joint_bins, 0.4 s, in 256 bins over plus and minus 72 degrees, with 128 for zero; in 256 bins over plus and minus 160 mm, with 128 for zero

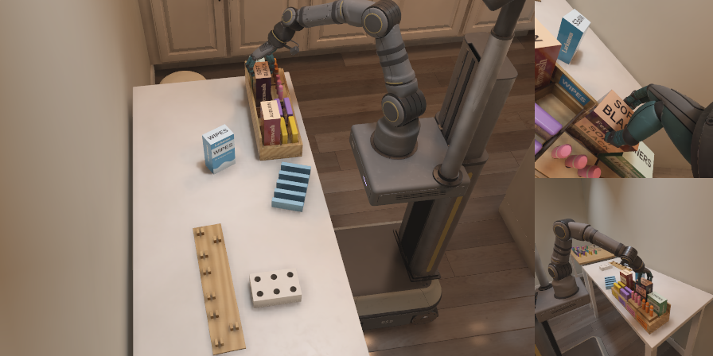R joints 64 25 17 95 33 41 -72, 443 -309 174, 1 0 -100, 100 2 1, 47, tips 13 8 104, 18 67 105, 3 67 105. Torso joints 576. Base. Camera 636 1169 1373, -9 -64 -76, -99 14 1

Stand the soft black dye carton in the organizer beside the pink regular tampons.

128 130 128 129 129 126 126 102 128 128 128 128 128 128 128 128 128 128 128 128 128
